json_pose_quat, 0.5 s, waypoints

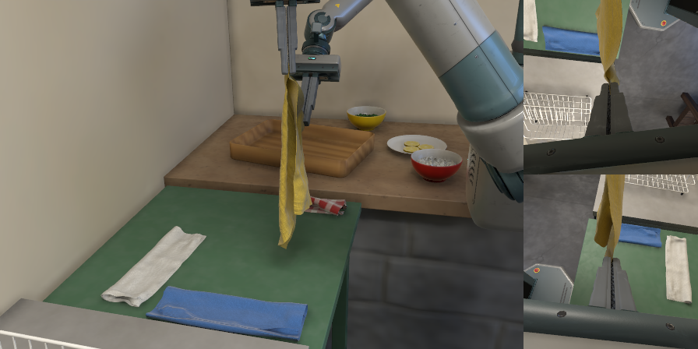R 493 -93 322, 1 73 -69, 100 -1 0, 2. L 475 115 487, -10 31 -95, -96 -29 1, 2. Base. Camera 241 1066 694, 27 -88 -39, -96 -28 -4
{"right": {"position": [0.493, -0.093, 0.322], "rotation": [0.277, -0.652, -0.648, -0.281], "gripper": 0.002}, "left": {"position": [0.475, 0.115, 0.487], "rotation": [0.096, -0.791, 0.590, 0.135], "gripper": 0.002}, "base": [0.000, 0.000, 0.000]}

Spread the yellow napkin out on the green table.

{"right": {"position": [0.466, -0.134, 0.354], "rotation": [0.185, -0.683, -0.681, -0.189], "gripper": 0.000}, "left": {"position": [0.461, 0.116, 0.441], "rotation": [0.081, -0.725, 0.678, 0.089], "gripper": 0.000}}
